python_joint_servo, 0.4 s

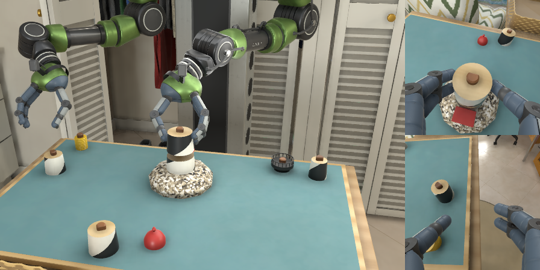R joints 32 -16 109 57 -95 33, 456 -269 92, 69 14 -71, 20 -98 0, 62, tips 0 -40 146, 12 39 147, -12 39 147. L joints -25 -23 116 6 -33 110, 479 107 122, 73 24 -63, 31 -95 -1, 47, tips 0 32 145, 12 -32 147, -12 -32 146. Torso joints 674. Base. Camera 1209 408 499, -85 -29 -43, -32 95 0
right.servo_j([0.564, -0.276, 1.896, 0.998, -1.651, 0.572])
right.gripper.move(0.062)
right.move_thumb(0.000, -0.040, 0.146)
right.move_index(0.012, 0.039, 0.147)
right.move_middle(-0.012, 0.039, 0.147)
left.servo_j([-0.443, -0.395, 2.025, 0.112, -0.575, 1.922])
left.gripper.move(0.047)
left.move_thumb(0.000, 0.032, 0.145)
left.move_index(0.012, -0.032, 0.147)
left.move_middle(-0.012, -0.032, 0.146)
torso.move(0.674)
base.move(0.000, 0.000, 0.000)

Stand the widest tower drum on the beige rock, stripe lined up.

left.servo_j([-0.441, -0.392, 1.989, 0.122, -0.542, 1.910])
left.gripper.move(0.032)
left.move_thumb(0.000, 0.011, 0.139)
left.move_index(0.012, -0.014, 0.142)
left.move_middle(-0.012, -0.014, 0.142)
